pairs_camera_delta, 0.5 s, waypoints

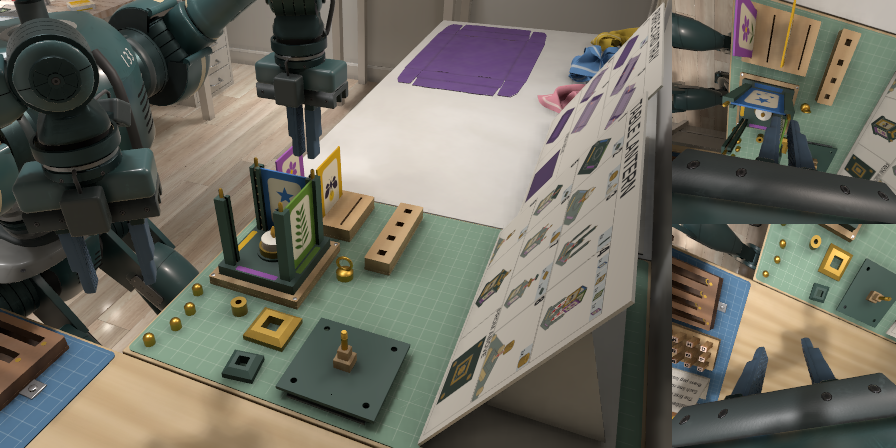R -212 49 574, 4 82 57, 98 -14 14, 45. L -41 -106 808, 3 82 57, 91 21 -36, 11. Base. Camera 563, -3 -82 -57

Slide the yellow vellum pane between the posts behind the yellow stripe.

R: position x=+0 y=+0 z=+0 rotation rx=-0.1 ry=-0.4 rz=-0.2 | L: position x=+29 y=-29 z=+102 rotation rx=+0.2 ry=-0.1 rz=+0.1 grip=+6
